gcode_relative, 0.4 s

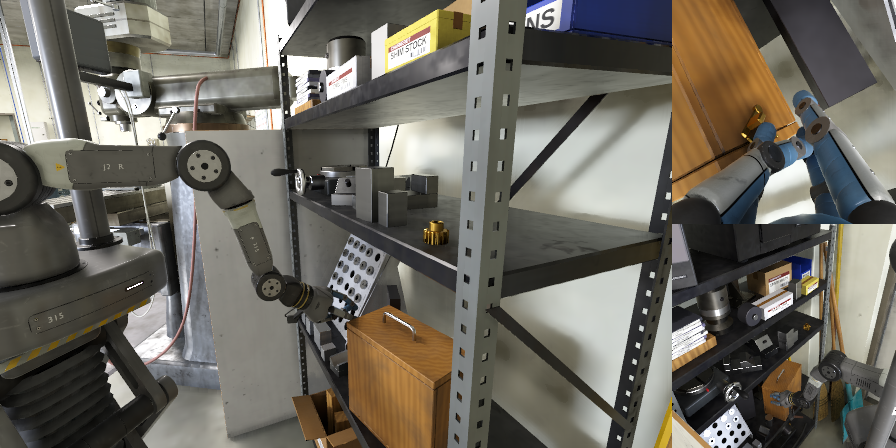R 390 430 752, 55 62 -57, 22 55 81, 0, tips 0 20 112, 19 0 131, 0 24 130, -19 0 131. Camera 670 -235 1157, -40 89 -23, 91 41 -3

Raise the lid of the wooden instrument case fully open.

G91 G1 X-3.0 Y-17.7 Z33.3 A-3.3 B-7.1 C9.1 S0.0
M100 (ring) 1.0 0.0 -0.2
